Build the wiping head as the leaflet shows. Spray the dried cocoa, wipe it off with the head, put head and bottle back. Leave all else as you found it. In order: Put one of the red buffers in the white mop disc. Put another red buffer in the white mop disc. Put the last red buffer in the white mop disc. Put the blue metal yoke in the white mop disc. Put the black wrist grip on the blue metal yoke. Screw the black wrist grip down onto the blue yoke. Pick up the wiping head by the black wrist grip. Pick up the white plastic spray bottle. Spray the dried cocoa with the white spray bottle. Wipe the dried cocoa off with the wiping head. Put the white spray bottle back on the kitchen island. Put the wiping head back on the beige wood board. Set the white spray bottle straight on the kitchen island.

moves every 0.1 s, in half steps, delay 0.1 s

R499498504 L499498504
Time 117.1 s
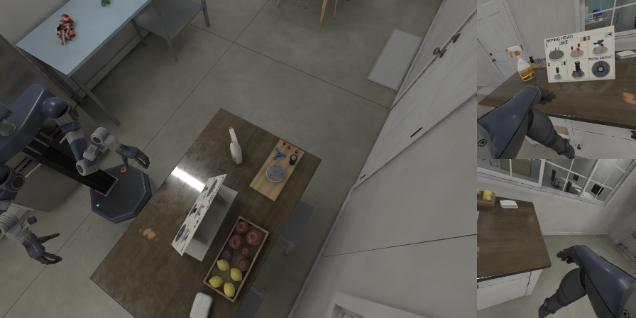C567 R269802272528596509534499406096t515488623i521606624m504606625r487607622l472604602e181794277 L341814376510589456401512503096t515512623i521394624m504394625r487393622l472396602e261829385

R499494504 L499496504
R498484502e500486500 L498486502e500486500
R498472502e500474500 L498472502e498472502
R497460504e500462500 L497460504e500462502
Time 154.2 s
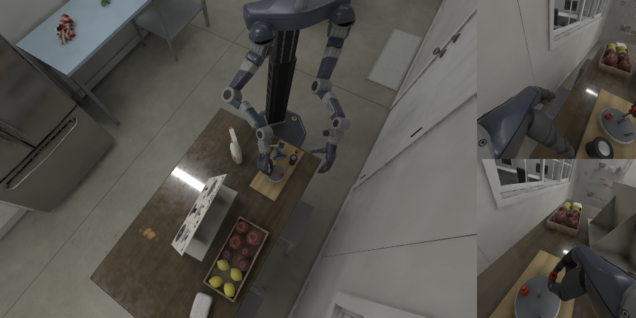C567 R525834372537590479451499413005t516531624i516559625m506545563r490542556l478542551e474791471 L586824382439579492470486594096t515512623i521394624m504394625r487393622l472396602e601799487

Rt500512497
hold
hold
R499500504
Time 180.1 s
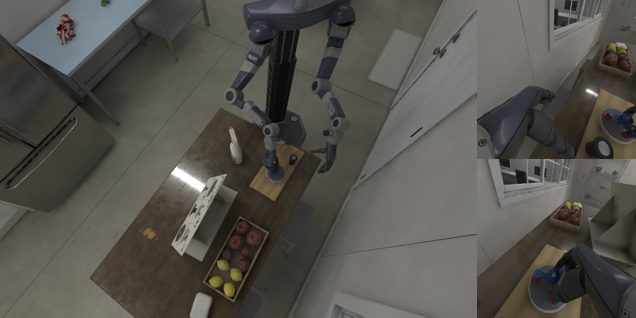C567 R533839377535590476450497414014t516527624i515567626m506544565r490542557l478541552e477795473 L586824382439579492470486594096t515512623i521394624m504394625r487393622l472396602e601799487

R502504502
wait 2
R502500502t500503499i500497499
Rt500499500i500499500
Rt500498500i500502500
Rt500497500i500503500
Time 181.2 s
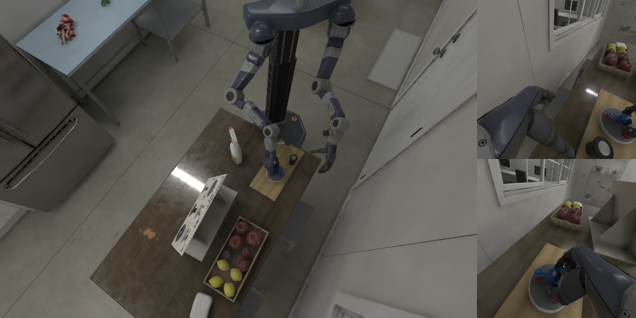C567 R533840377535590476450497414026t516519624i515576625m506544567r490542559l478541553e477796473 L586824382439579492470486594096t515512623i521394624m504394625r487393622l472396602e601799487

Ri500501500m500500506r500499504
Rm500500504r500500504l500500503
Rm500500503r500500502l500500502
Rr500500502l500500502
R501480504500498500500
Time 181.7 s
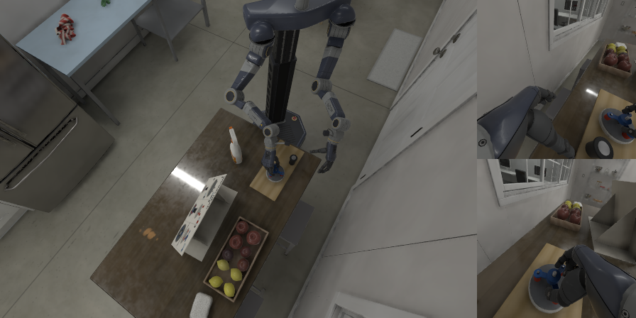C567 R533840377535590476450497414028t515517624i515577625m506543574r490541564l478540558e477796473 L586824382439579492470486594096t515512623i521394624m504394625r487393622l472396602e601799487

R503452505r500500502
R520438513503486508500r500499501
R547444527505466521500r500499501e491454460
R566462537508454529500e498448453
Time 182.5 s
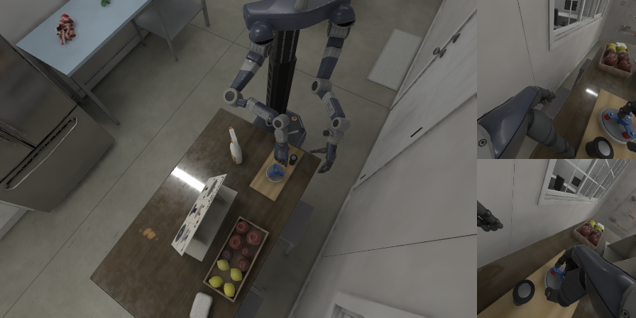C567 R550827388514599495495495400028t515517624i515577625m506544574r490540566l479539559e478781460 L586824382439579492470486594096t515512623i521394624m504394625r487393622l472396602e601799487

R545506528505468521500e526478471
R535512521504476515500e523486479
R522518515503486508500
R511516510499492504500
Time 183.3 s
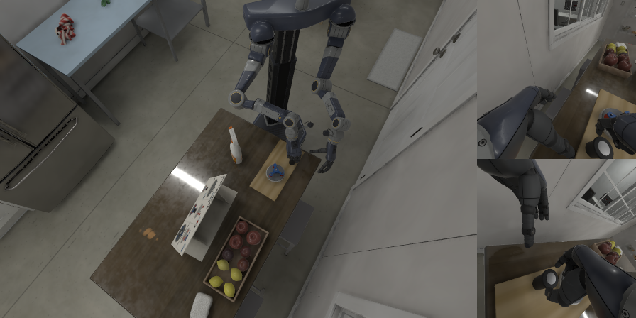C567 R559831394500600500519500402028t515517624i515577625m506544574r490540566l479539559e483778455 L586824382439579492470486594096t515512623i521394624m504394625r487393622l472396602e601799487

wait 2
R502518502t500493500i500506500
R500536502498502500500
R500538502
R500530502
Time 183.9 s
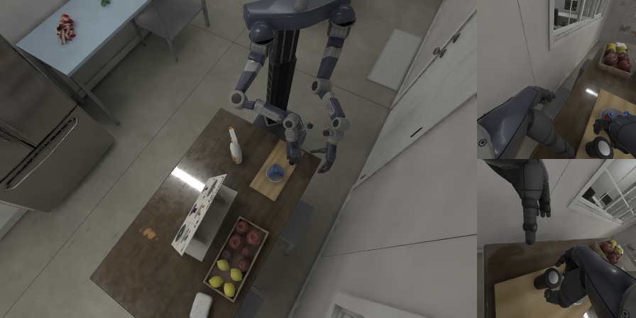C567 R559836394500600500519500402036t515512624i515582625m506544574r490540566l479539559e484782457 L586824382439579492470486594096t515512623i521394624m504394625r487393622l472396602e601799487

R502518502
hold
hold
hold
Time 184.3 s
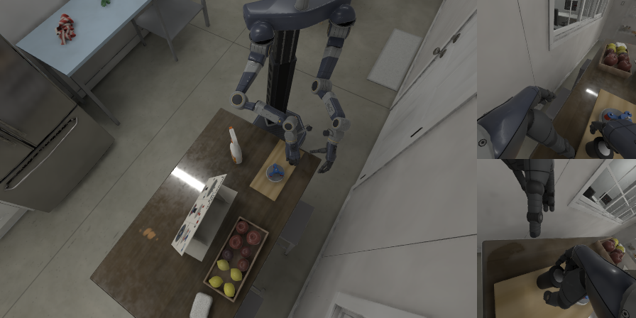C567 R559840394500600500518500402038t515511624i515583625m506544574r490540566l479539559e484783457 L586824382439579492470486594096t515512623i521394624m504394625r487393622l472396602e601799487

Rt500507500i500495500
hold
Ri500495500
Rt500504500i500495500
Rt500503500i500495500
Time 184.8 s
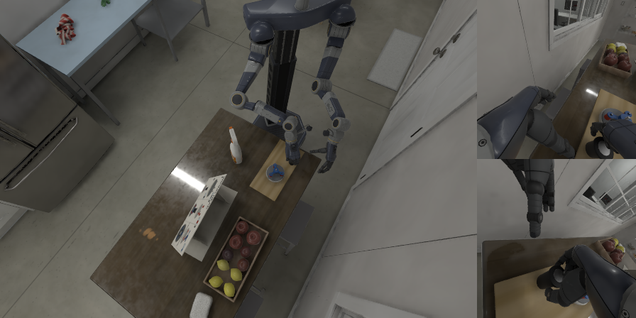C567 R559840394500600500518500402028t515517624i515577626m506544574r490540566l479539559e484783457 L586824382439579492470486594096t515512623i521394624m504394625r487393622l472396602e601799487

Rt500503500i500495500
Rt500504500i500495500
Ri500495500
Rt500504500i500495500
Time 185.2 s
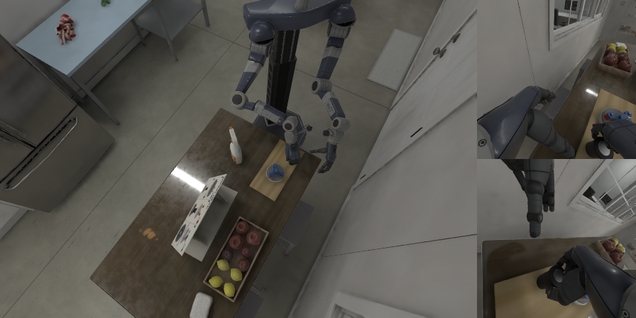C567 R559840394500600500518500402021t515521624i516570626m506544574r490540566l479539559e484783457 L586824382439579492470486594096t515512623i521394624m504394625r487393622l472396602e601799487

Rt500501500i500499500
Rt500506499i500494498m500500499r500500499
Rt500512498i501487497m500500497r500500497l500500498
Rt501517496i502483495l501500497
Rm500500497r500500497
Rt501517496i502483496m500500497r500500497l501501498
Rm500500497r500500497l500500498
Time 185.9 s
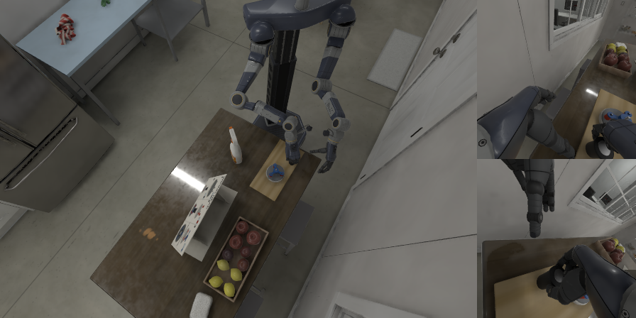C567 R559840394500600500518500402018t515523624i515569625m507544571r490540563l479539556e484783457 L586824382439579492470486594096t515512623i521394624m504394625r487393622l472396602e601799487

Rm500500497r500500497l500500498
hold
Ri502483495m500500497r500501497l500501498
hold
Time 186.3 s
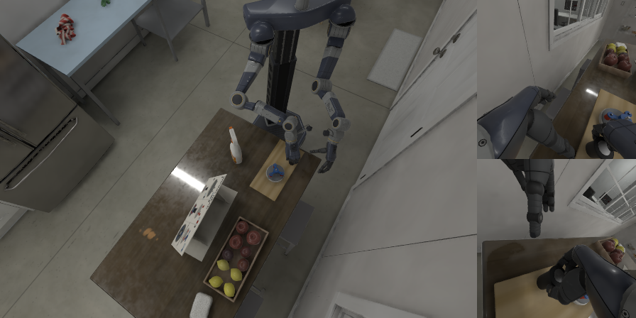C567 R559840394500600500518499402018t515523624i515569625m507544567r490540559l479540554e484783457 L586824382439579492470486594096t515512623i521394624m504394625r487393622l472396602e601799487

Rm500500497l500501498
Rr499501498l500501498
R501480504e499486492
R501448504m500501499r500501499l500501499e494470485
R498418500500494500500
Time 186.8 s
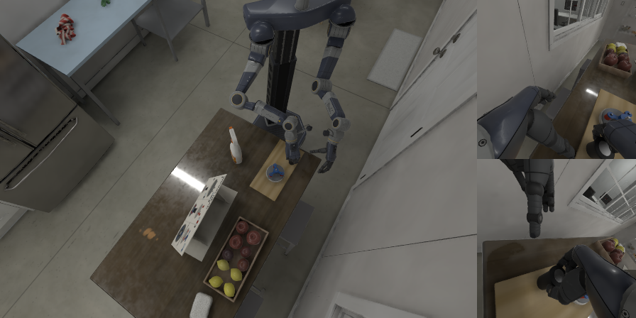C567 R559837394500600500518500402018t515523624i515568625m507544564r490541556l478541551e483780456 L586824382439579492470486594096t515512623i521394624m504394625r487393622l472396602e601799487

R490400497500488500500m500501499r500502500
R479410489500472500500
R467444479502450500500
R455474472502438500500e462472515
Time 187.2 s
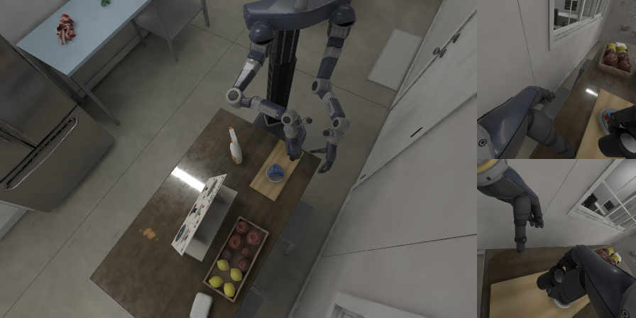C567 R556818392500600500535500406019t515523624i515568625m507545563r490543556l478542551e476771456 L586824382439579492470486594096t515512623i521394624m504394625r487393622l472396602e601799487

R450490469500436500500e474486513
R452496469500436500500e489496507
R453498471498434500500
R457496472498436500500
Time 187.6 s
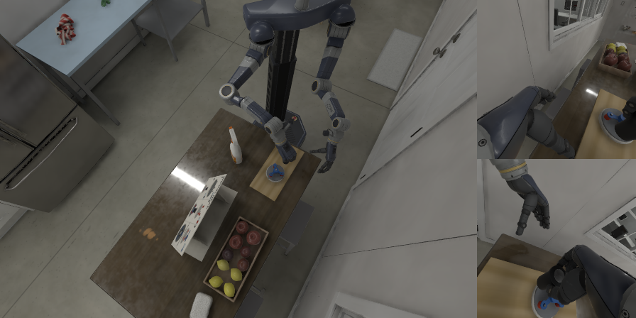C567 R545816384499600501575501433019t515523624i515568625m507545563r490543556l478542551e473769458 L586824382439579492470486594096t515512623i521394624m504394625r487393622l472396602e601799487

R463498477500442500500
R466500481500450500500
R472502484498458500500
R479506489498466500500
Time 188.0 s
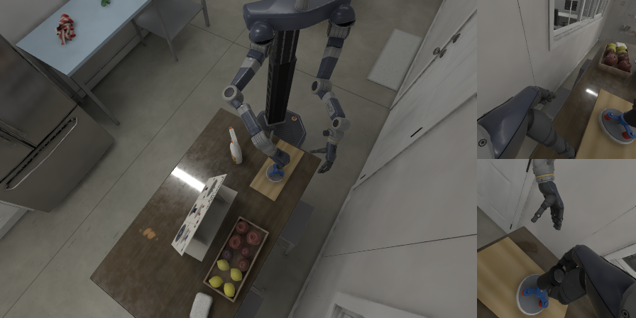C567 R536817378500600501595500469019t515523624i515568625m507545563r490543556l478542551e480769453 L586824382439579492470486594096t515512623i521394624m504394625r487393622l472396602e601799487

R487512494500476500500
R494510497500488502500
R498504502500496502500
hold
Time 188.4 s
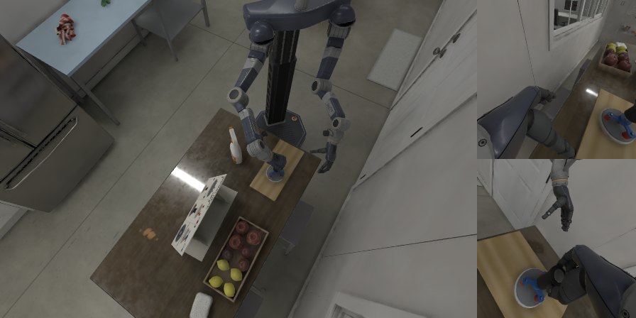C567 R534819376500600500599500484019t515523624i515568625m507545563r490543556l478542551e484768450 L586824382439579492470486594096t515512623i521394624m504394625r487393622l472396602e601799487

hold
hold
R501500504
R501504504500500498500
R501506504
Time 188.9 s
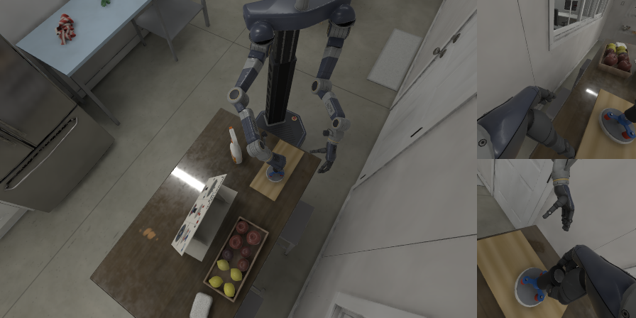C567 R533820376500600500599500484019t515523624i515568625m507545563r490543556l478542551e484769451 L586824382439579492470486594096t515512623i521394624m504394625r487393622l472396602e601799487

R501504504498500498500
R501504504
R501504504
R501506504
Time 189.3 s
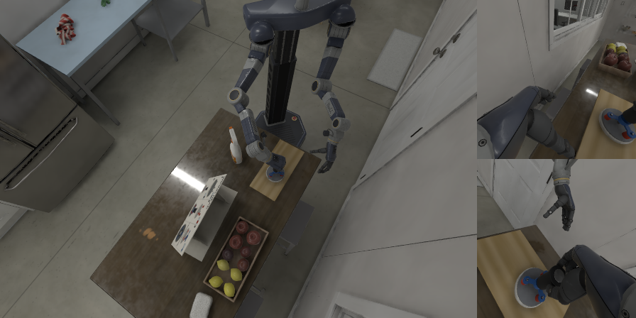C567 R533821376502600500599498484019t515523624i515568625m507545563r490543556l478542551e484770451 L586824382439579492470486594096t515512623i521394624m504394625r487393622l472396602e601799487

R501510504
R502498502
hold
hold
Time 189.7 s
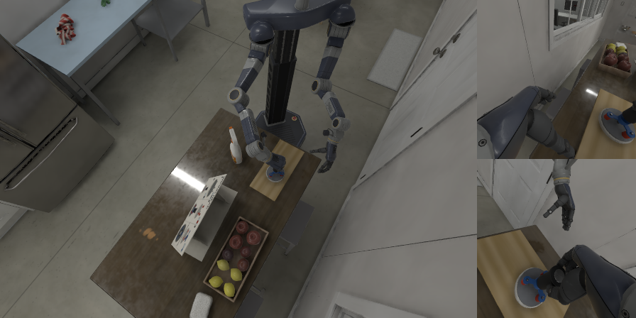C567 R533821376502600500599498484019t515523624i515568625m507545563r490543556l478542551e484770451 L586824382439579492470486594096t515512623i521394624m504394625r487393622l472396602e601799487

hold
R501498506
hold
R503498505
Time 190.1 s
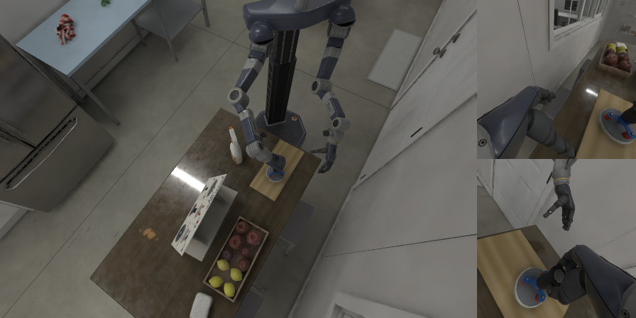C567 R533821377502600500599498484019t515523624i515568625m507545563r490543556l478542551e484770451 L586824382439579492470486594096t515512623i521394624m504394625r487393622l472396602e601799487

R503496506
R505492509498500502500
R503494506t500517496
R503500505
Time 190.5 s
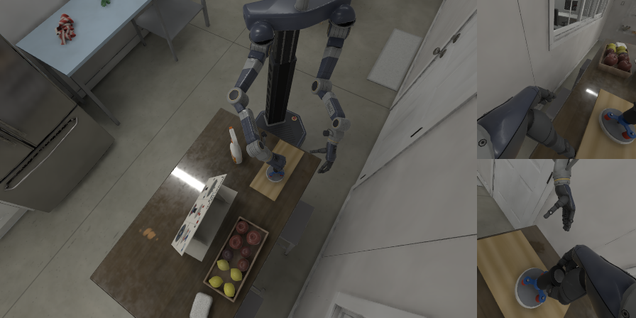C567 R534820377501600499599499484019t515523624i515568625m507545563r490543556l478542551e483770452 L586824382439579492470486594096t515512623i521394624m504394625r487393622l472396602e601799487

R503504505
R504504503
R502506502
R501506504
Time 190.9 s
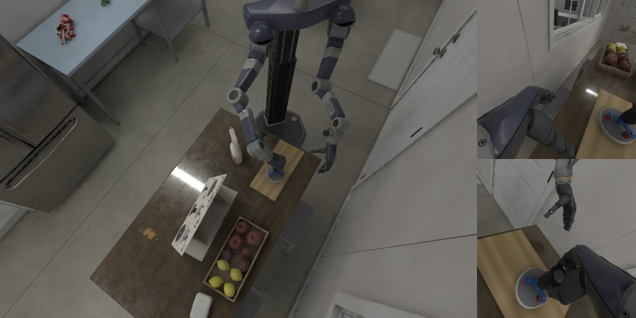C567 R534822377501600499599499484019t514523624i515568625m507545563r490543556l478542551e484771452 L586824382439579492470486594096t515512623i521394624m504394625r487393622l472396602e601799487

R501504504
R501504504
hold
hold
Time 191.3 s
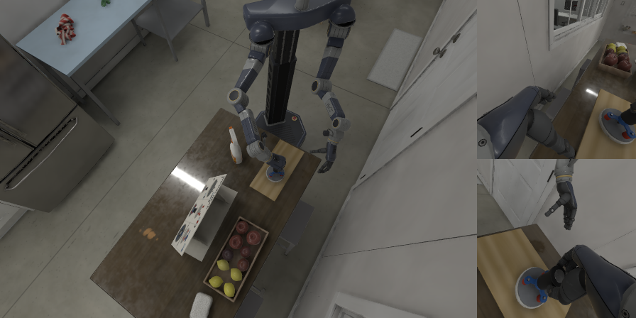C567 R534823377501600499599499484019t514523624i515568625m507545563r490543556l478542551e484771452 L586824382439579492470486594096t515512623i521394624m504394625r487393622l472396602e601799487

hold
R501504504t503526492i504475491
R501506504t504534488i506468487
R501508504500520500500t504534487i506467486
R501510504500560500500t504535487i506466486
R499510504502586500500t505535487
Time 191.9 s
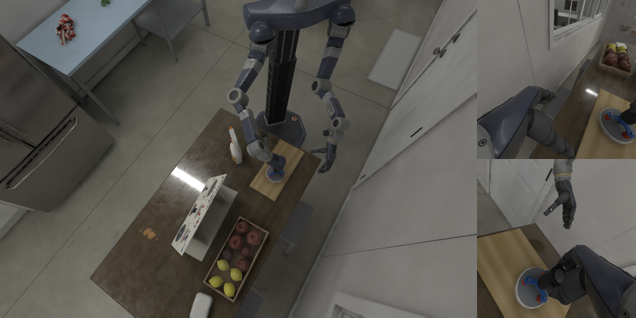C567 R534823377501600499596499471017t513524624i515568625m507545563r490543556l478542551e479774456 L586824382439579492470486594096t515512623i521394624m504394625r487393622l472396602e601799487

R499510506502592500500
R501512504502594500500
R501512504502594498500
R501512506502594498500t509534487
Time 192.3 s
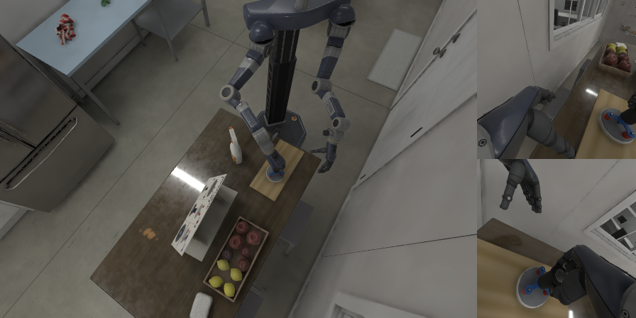C567 R534823377501600499555499417017t511525624i517568625m507545563r490543556l478542551e472776462 L586824382439579492470486594096t515512623i521394624m504394625r487393622l472396602e601799487

R501514506502596500500
R501512506502596500500
R501512506502596500500
R501514506504596501500t509533487
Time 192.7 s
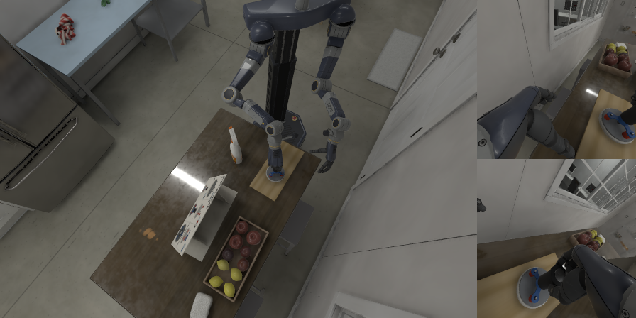C567 R534823377502600498487498401017t512525624i517569625m507545563r490543556l478542551e480779457 L586824382439579492470486594096t515512623i521394624m504394625r487393622l472396602e601799487

R501514506504594501500
R501514508504594501500
R503512506504596499500
R503512506504596499500
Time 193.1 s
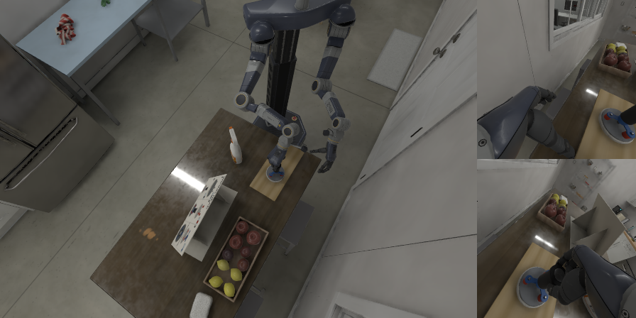C567 R533823377501600498425500434017t515525624i517569625m507545563r490543556l478542551e499778449 L586824382439579492470486594096t515512623i521394624m504394625r487393622l472396602e601799487

R503512508504586501500
R503512508502550500500
R503512508502516498500
hold
